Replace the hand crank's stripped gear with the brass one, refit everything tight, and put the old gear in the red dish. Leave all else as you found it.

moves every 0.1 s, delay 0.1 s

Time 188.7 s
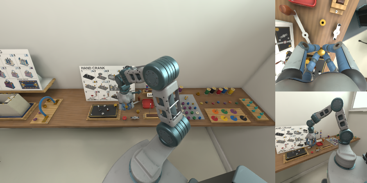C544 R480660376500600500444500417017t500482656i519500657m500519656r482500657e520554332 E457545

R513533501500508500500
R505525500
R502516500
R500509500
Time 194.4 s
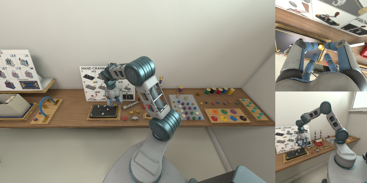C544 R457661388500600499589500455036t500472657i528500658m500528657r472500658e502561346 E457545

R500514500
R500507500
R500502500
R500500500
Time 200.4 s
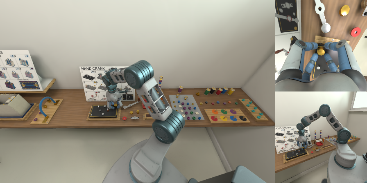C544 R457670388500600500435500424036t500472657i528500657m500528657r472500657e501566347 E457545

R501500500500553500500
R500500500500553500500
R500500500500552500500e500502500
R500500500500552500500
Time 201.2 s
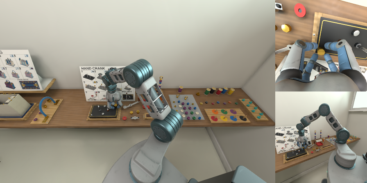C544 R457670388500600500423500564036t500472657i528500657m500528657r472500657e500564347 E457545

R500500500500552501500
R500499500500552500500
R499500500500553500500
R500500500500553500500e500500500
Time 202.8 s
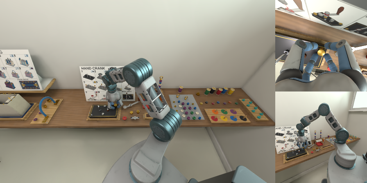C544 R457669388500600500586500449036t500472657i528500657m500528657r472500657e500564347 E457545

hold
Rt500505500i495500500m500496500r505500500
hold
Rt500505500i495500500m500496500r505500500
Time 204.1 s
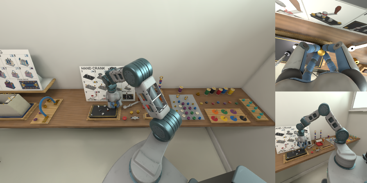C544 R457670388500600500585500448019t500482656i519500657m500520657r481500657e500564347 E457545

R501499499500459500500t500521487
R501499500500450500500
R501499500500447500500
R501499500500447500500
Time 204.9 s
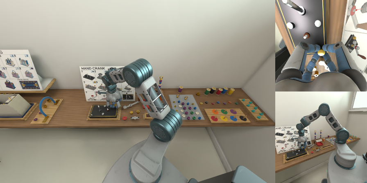C544 R457670388500600500575500566018t500483656i519500657m500520656r481500657e500564347 E457545

R501499501500447500500e502502499
R501499501500447500500
R501499502500447500500
R500499502500447500500
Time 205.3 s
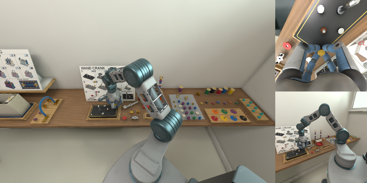C544 R457669388500600500497500600018t500483656i519500657m500520656r481500657e501564347 E457545

R500499502500447500500
R500499502500447500500e503503499
R500499502500448500500
R500499502500448500500
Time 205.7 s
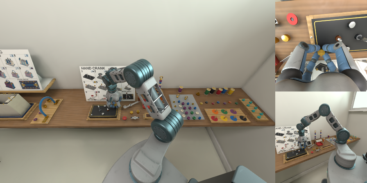C544 R457670388500600500427500569018t500483656i519500657m500520656r481500657e501565347 E457545

R499499502500447500500
R499499501500447500500
R499499501501447500500
R499499501501447500500
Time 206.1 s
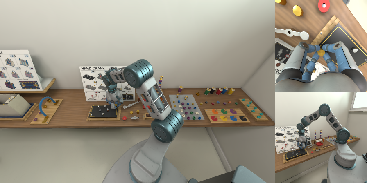C544 R457670388500600499400500508018t500483656i519500657m500520656r481500657e501565347 E457545

R499499501500447500500e502504499
R499499500500447500500
R499499500500448500500t500520488i467501477r533501477
R499499500500448500500
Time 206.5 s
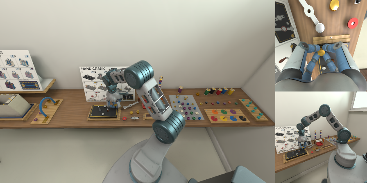C544 R457670388500600500430500428018t500483656i519500657m500520656r481500657e501566347 E457545

R499499500501451500500
R499499499501469500500
R499499499500488500500
hold
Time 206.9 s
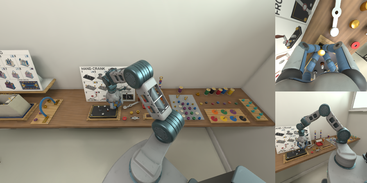C544 R457670388500600500479500402018t500483656i519500656m500520656r481500657e501566347 E457545

hold
Rt500515492i474501484m500474484r526501484
Rt500505498i491500496m500491496r509500496
Rt500499500i501500500m500501500r499500500
Rt500497500i503500500m500503500r497500500
Rt500496500i504500500m500505500r495500500
Rt500493500i506500500m500507500r493500500
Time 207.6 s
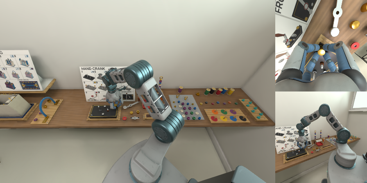C544 R457670388500600500480500402022t500480657i521500657m500522657r480500657e501566347 E457545

R501500500t500493500m500504500
hold
R501500500500504500500m500500501
R500500500500522500500t500500501
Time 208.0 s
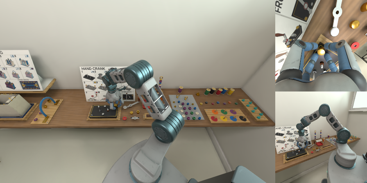C544 R457670388500600500480500402036t500472657i527500657m500527657r473500657e501566347 E457545

R500500500500541500500e500502500
R500500501500551500500
R501500500500553500500
R500500500500552500500
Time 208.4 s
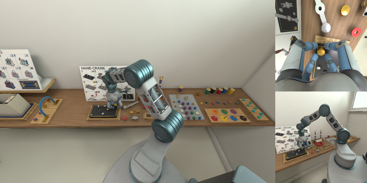C544 R457669388500600500443500418036t500472658i528500657m500528658r472500657e501565347 E457545

R499500500500552500500e500501500
R500500500500552500500m500501500
R501500500500552500500
R500500500500552500500
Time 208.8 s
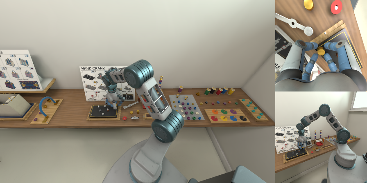C544 R457670388500600500400500491036t500472658i528500657m500528658r472500657e501565347 E457545

R499500500500553500500
R500500500500553500500e500501500
R500500500500552500500
R500500500500552501500
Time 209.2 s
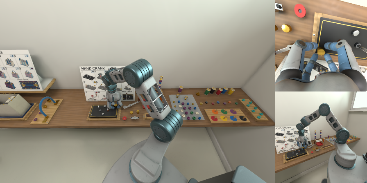C544 R457669388500600500423500564037t500472658i528500657m500528658r472500657e501564347 E457545

R500500500500552501500
R500500500500552500500e500500500
R500499500500552500500
R500499500500552500500
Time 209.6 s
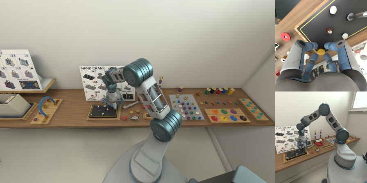C544 R457669388500600500490500600037t500472658i528500657m500528658r472500657e500564347 E457545

R500500500500552501500e502502500
R500500500500552500500
R501500500500553500500
R499500500500553500500
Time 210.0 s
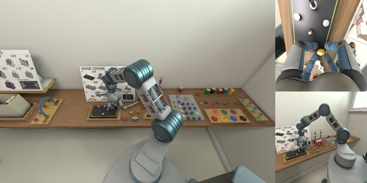C544 R457670388500600500563500578037t500472658i528500657m500528658r472500657e500565347 E457545

R500500500500552500500
R500500500500552500500
R500500500500552500500e502502499
R500500500500552500500
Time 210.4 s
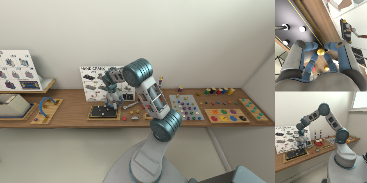C544 R457670388500600500599500511037t500472658i528500657m500528658r472500657e500564348 E457545

R501500500501549500500
R500500500500531500500
R499500500500511500500
hold
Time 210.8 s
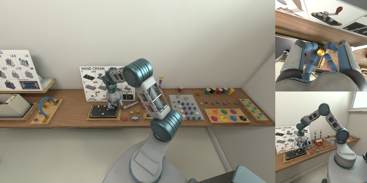C544 R457670388500600500586500449037t500472658i528500657m500528658r472500657e500564347 E457545

hold
Rt500506500i495500500m500494500r504500500
hold
Rt500506500i495500500m500494500r504500500
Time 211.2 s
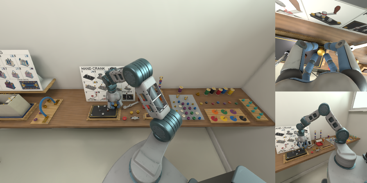C544 R457670388500600500585500448034t500474658i527500657m500527658r473500657e500564347 E457545

Rt500506500i495500500m500494500r504500500
Rt500506500i495500500m500494500r504500500
Rt500501499i495500500m500494499r504500500
Rt500500499i495500500m500500499r505500500
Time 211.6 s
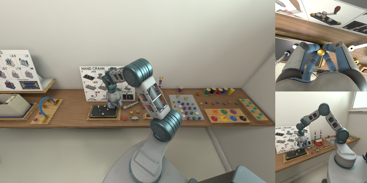C544 R457670388500600500585500448021t500480658i520500657m500521658r478500657e500564347 E457545

Rt500508497i493500497m500490496r507500497
Rt500518492i480500488m500477487r520500489
Rt500525486i468500478m500465478r532500479
R500500499500497500500t500526485i466500476m500463475r534500477
R500499499500479500500t500525485i467500477
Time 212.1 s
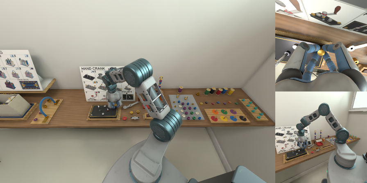C544 R457670388500600500585500448017t500482657i518500657m500519658r481500657e500564347 E457545

R500499499500459500500
R500499500500449500500
R501499500500447500500
R501499500500448500500e502501499
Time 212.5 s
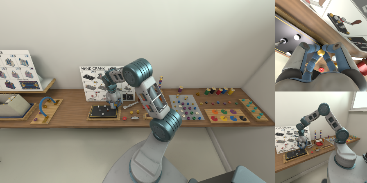C544 R457670388500600500600500495017t500482657i517500657m500519658r481500657e500564347 E457545

R501499500500448500500
R501499500500448500500
R501499500500448500500
R501499500500448500500e503504499
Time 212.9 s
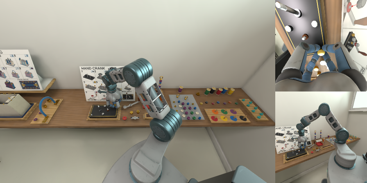C544 R457669388500600500575500567017t500482657i517500657m500519658r481500657e500564347 E457545

R501499500500447500500
R501499501500447500500
R501499501500448500500
R501499501500448500500
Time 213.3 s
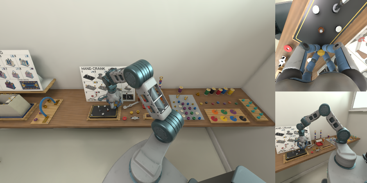C544 R457670388500600500506500600017t500482657i517500657m500519658r481500657e501565347 E457545

R501499501500448500500
R501499501500448499500
R500499501500448500500e502504499
R500499501500448500500
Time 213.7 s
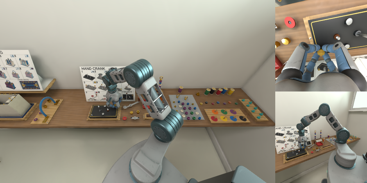C544 R457670388500600500442500581017t500482657i517500657m500519658r481500657e501565347 E457545

R500499501501447500500
R500499501501447500500
R500499501500448500500
R500499501500448500500
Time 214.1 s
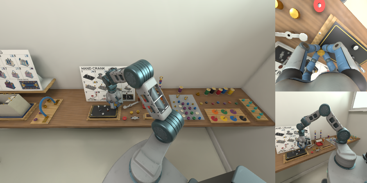C544 R457670388500600500400500507017t500482657i517500657m500519658r481500657e501565347 E457545

R500499501500448500500
R500499501501448500500e502503498
R499499501501447500500
R499499501500447500500
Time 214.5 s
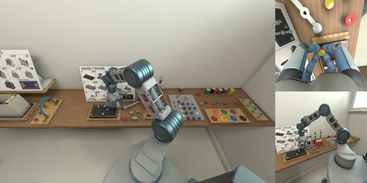C544 R457670388500600500424500436017t500483657i517500657m500519658r481500657e501565347 E457545

R499499500500451500500
R499499500501469500500
hold
hold
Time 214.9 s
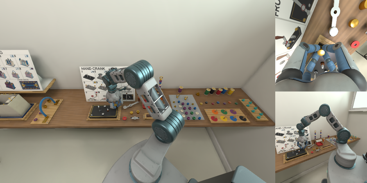C544 R457670388500600500476500403017t500483657i517500657m500519658r481500657e501566347 E457545

hold
Rt500512494i482500490m500480490r518500490
Rt500501500i501500500m500501500r501500500
Rt500498500i502500500m500502500r498500500
Rt500496500i504500500m500504500r496500500
R500500500t500491499i508500499m500508499r491500499
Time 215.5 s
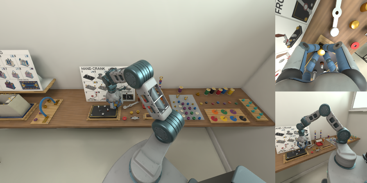C544 R457670388500600500480500402021t500481658i520500658m500521658r479500657e501565347 E457545

Rt500491499i508500499r492500500
Rt500495500i505500500m500504499r496500500
Rm500501500
R500500500499511500500
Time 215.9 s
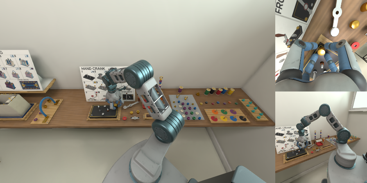C544 R457670388500600500480500402037t500472657i528500657m500528657r472500657e501565347 E457545

R500500500499532500500
R500500500500547500500e500501500
R500500500500552500500
R500500500500552500500
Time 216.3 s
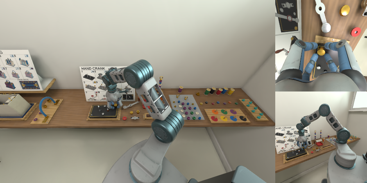C544 R457669388500600500435500424037t500472657i528500657m500528657r472500657e501565347 E457545

R500500500500552500500
R500500500500553500500e500501500
R500500500500553500500
R500500500500552500500
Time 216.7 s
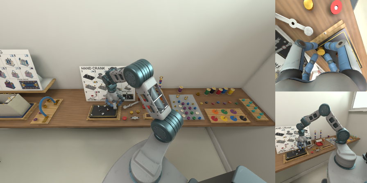C544 R457669388500600500402500482037t500472657i528500657m500528657r472500657e501564347 E457545

R500500500500552500500
R500500500500552500500e502501499
R500499500500552500500
R501500499500552500500
